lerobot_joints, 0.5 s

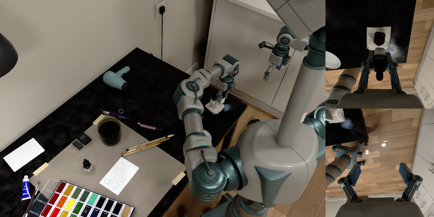R joints 113 77 -99 113 97 -96 19, 419 -399 203, -1 1 -100, 30 -95 -1, 96. L joints 99 -16 -106 58 -78 77 -93, 485 -184 86, 0 0 -100, 25 -97 0, 28. Torso joints 285. Camera -254 540 1197, 56 -30 -77, -47 -88 0
{"right_j1.pos": 113.1, "right_j2.pos": 76.6, "right_j3.pos": -99.4, "right_j4.pos": 113.0, "right_j5.pos": 97.2, "right_j6.pos": -95.8, "right_j7.pos": 19.0, "right_grip.pos": 100, "left_j1.pos": 98.5, "left_j2.pos": -16.3, "left_j3.pos": -106.0, "left_j4.pos": 58.1, "left_j5.pos": -78.3, "left_j6.pos": 77.1, "left_j7.pos": -93.0, "left_grip.pos": 30, "t1.pos": 285.2}

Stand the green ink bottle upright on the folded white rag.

{"right_j1.pos": 113.1, "right_j2.pos": 76.6, "right_j3.pos": -99.4, "right_j4.pos": 113.0, "right_j5.pos": 97.3, "right_j6.pos": -95.8, "right_j7.pos": 19.0, "right_grip.pos": 100, "left_j1.pos": 94.5, "left_j2.pos": -17.1, "left_j3.pos": -108.4, "left_j4.pos": 56.5, "left_j5.pos": -80.6, "left_j6.pos": 74.1, "left_j7.pos": -93.3, "left_grip.pos": 15, "t1.pos": 285.3}
